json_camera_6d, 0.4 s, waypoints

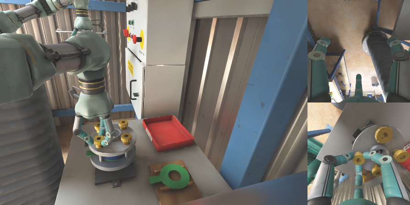R -157 103 466, -5 90 44, 89 -16 43, 25, tips 0 -21 146, 18 10 146, -18 10 146. L -378 -312 908, -5 90 43, 71 34 -62, 142, tips 0 82 147, 71 -41 147, -71 -41 147. Base. Camera 462, 5 -90 -43
{"right": {"position": [-0.157, 0.103, 0.466], "rotation": [-0.459, -0.410, 0.788, 0.887, -0.160, 0.434], "gripper": 0.025, "thumb": [0.000, -0.021, 0.146], "index": [0.018, 0.010, 0.146], "middle": [-0.018, 0.010, 0.146]}, "left": {"position": [-0.378, -0.312, 0.908], "rotation": [0.707, -0.272, 0.653, 0.705, 0.341, -0.621], "gripper": 0.142, "thumb": [0.000, 0.082, 0.147], "index": [0.071, -0.041, 0.147], "middle": [-0.071, -0.041, 0.147]}, "base": [0.000, 0.000, 0.000]}

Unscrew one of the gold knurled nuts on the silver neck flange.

{"right": {"position": [-0.158, 0.103, 0.466], "rotation": [-0.360, -0.425, 0.830, 0.931, -0.113, 0.346], "gripper": 0.027, "thumb": [0.000, -0.022, 0.146], "index": [0.019, 0.011, 0.146], "middle": [-0.019, 0.011, 0.146]}, "left": {"position": [-0.378, -0.312, 0.908], "rotation": [0.707, -0.272, 0.653, 0.705, 0.340, -0.622], "gripper": 0.142, "thumb": [0.000, 0.082, 0.147], "index": [0.071, -0.041, 0.147], "middle": [-0.071, -0.041, 0.147]}, "base": [0.000, 0.000, 0.000]}
